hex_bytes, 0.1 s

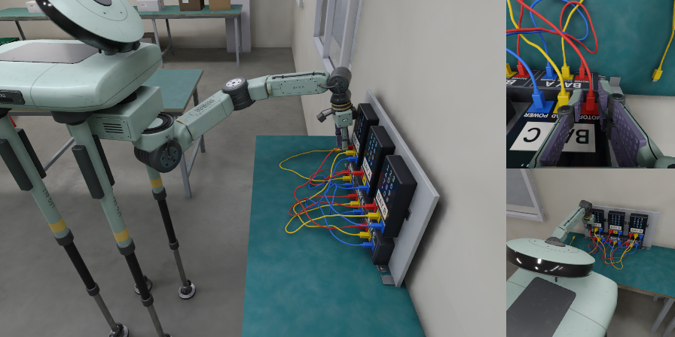R 321 620 988, 20 98 0, -1 0 100, 21. Base. Camera 777, -1 59 81, 100 2 0

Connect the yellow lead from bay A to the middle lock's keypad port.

81A84F7AC800800800D34800800800
